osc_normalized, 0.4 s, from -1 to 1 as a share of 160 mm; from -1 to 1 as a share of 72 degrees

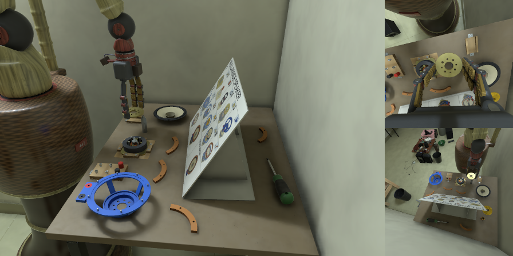R 349 123 104, 0 2 -100, -3 100 2, 75. Camera 828 -681 539, -26 83 -49, 95 30 -1

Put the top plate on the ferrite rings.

[0.223, -0.433, -0.109, 0.000, 0.000, 0.000, -0.05]
